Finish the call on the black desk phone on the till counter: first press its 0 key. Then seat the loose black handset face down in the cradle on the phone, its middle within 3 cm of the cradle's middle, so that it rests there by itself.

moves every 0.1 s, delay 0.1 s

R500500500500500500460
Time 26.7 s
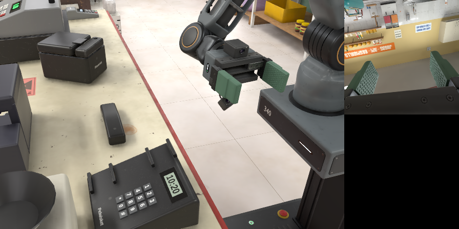C533 R538571376546507411589505546094e569504436

R494503499502501503460
R485508496504502507460
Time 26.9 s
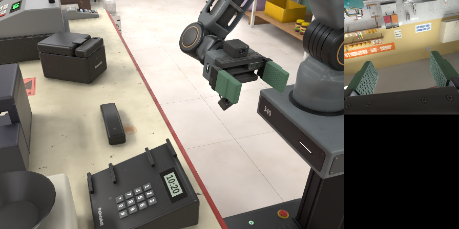C533 R538571376546507411589505546094e569504436

R475513494508504513460
R469517492513505518460
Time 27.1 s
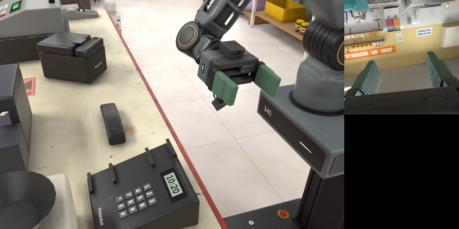C533 R534573375543513411589509545078e568504436

R467518492516505522460
R468518493518505524460
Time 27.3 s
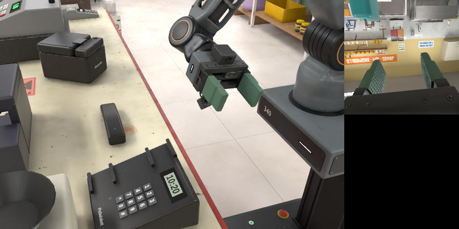C533 R529575374539524411589515543065e568504436

R469517495520504524460
R470515496521504523460
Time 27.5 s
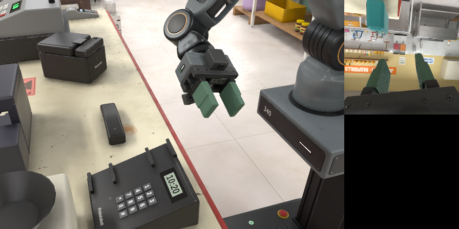C533 R521580372528545415586527543042e568504435

R471515496521503523462
R471515496522503522500
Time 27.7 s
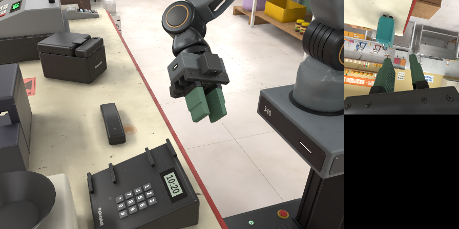C533 R515583371518561423583534545024e570504434

R470515497523502522500
R468516497524501522500
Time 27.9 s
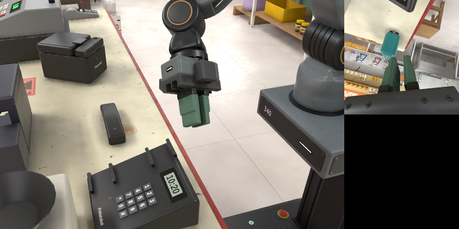C533 R509587370506574433578538550006e571504433

R464517495524499521500
R460518494524498520500
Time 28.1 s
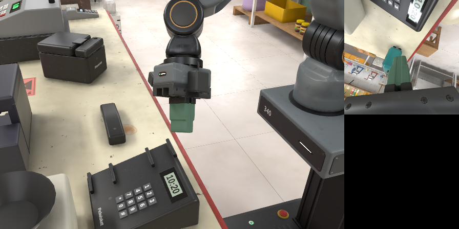C533 R502590370494584447572541557000e570504431

R456522493522497518500
R453526492520495516500
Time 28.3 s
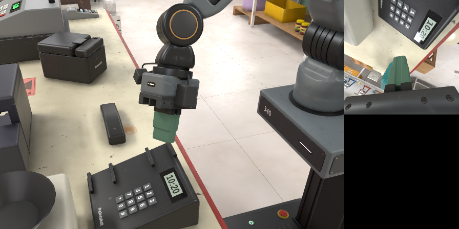C533 R493594368483591461565540565000e567507427

R454531492516494513500
R458537492512494510500
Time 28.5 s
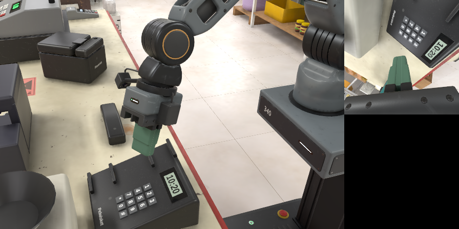C533 R486598367477593470560538570000e561512421

R466540493507495506500
R474542494504497503500
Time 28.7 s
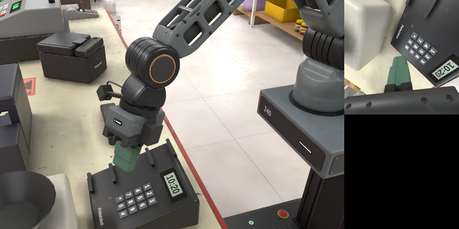C533 R475607365470593478553535577000e554518417

R483537497
R490530499500499501500
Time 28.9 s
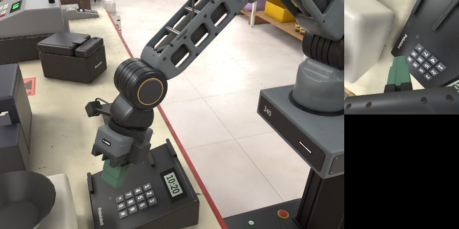C533 R471615363470593480551534579000e549525413

R495518500
R498508500
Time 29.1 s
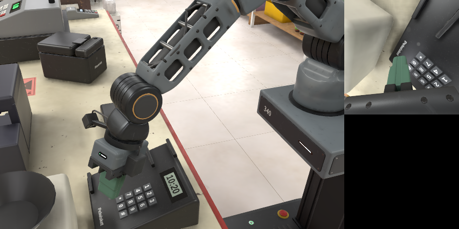C533 R469621363469593479550534579000e546529412

hold
hold
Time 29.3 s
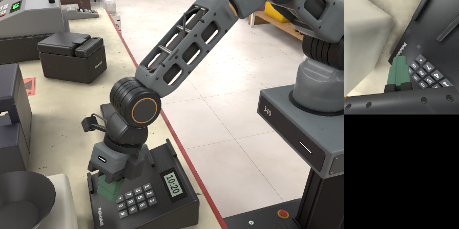C533 R468622363469593479550535579000e545531411

hold
R500501500
R501503501
R501505502
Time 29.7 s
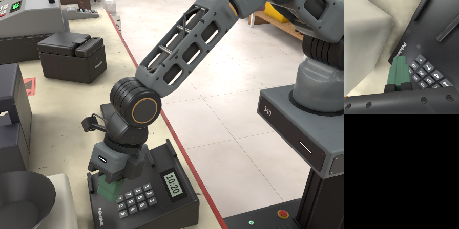C533 R469622363469593479550535579000e545531411

R501506502
R501506501
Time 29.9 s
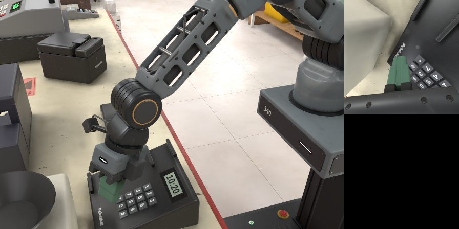C533 R469623364469593479550534579000e545531411

R501506501
R502506501
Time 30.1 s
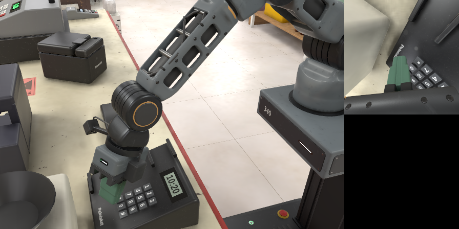C533 R469624364469593479550535579000e544531411

R502506501
R502506500
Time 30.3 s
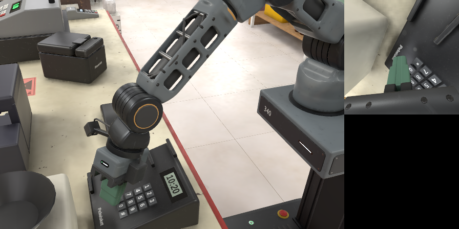C533 R469626364469593479550535579000e544532411

R501506500
R501506501
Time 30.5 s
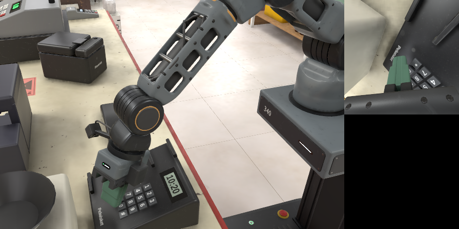C533 R470627364469593479550535579000e544532411

R501505501
R502506501
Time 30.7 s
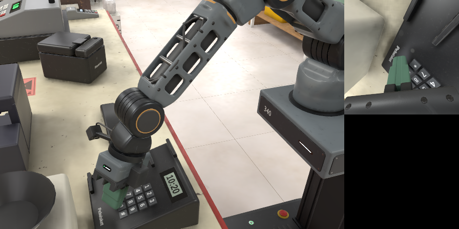C533 R470628364469593479550535579000e544532411

R500500500
hold
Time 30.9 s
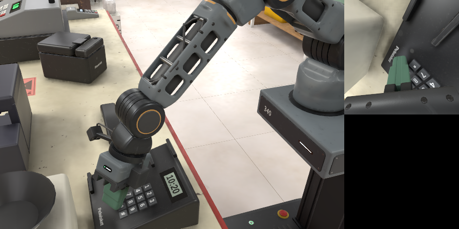C533 R470628364469593479550535579000e544532411

hold
hold
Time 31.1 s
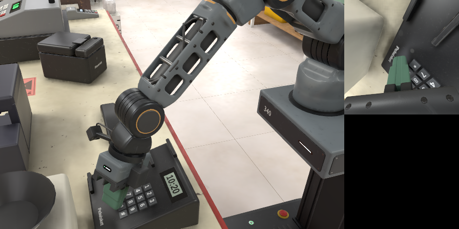C533 R470628364469593479550535579000e544532411

hold
hold
R497490501
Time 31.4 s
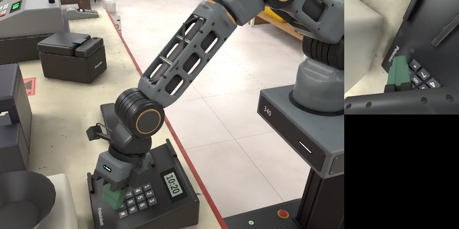C533 R470628364469593479550535579000e544532411

R494479503501501500500
R489470513501504499500
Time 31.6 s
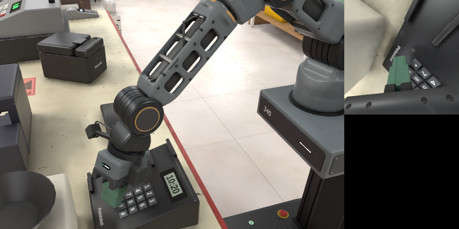C533 R469627364469593479550534579000e544532411

R486468525500508498540
R485474539501513497540
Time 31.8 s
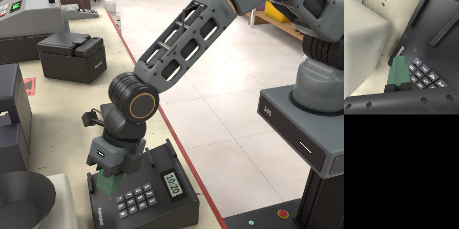C533 R467619367469593481553533578000e545530413

R487482549503517496540
R490493554505519495540
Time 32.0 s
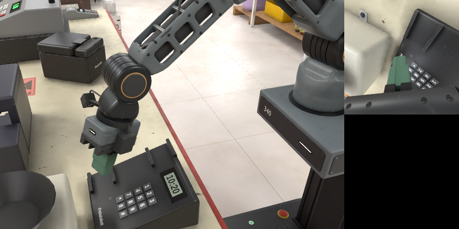C533 R464614377470594485562531572000e545527416

R492498556507520495540
R493501558509522494540
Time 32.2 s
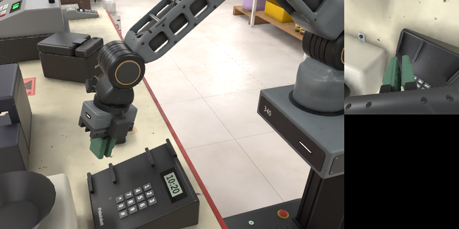C533 R462613388472596492572527564012e545525420

R493501558511523493540
R493501558513522493540
